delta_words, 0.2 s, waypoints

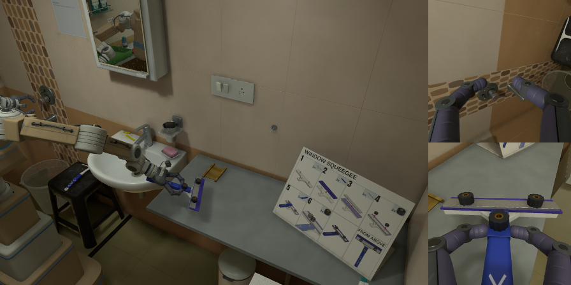R -137 970 1044, 81 58 -6, -8 0 -100, 24, tips 0 -21 130, 0 19 130. L -1001 854 1586, 29 53 80, -10 85 -52, 35, tips 0 26 146, 0 -26 147. Base. Camera 1076, 0 57 82, 100 1 0

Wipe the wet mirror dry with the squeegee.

R up 26 near 1 tipaway 0 close 14t500507497i500490496 L right 0 tipaway 0 close 1t500500500i500500500 B500500500
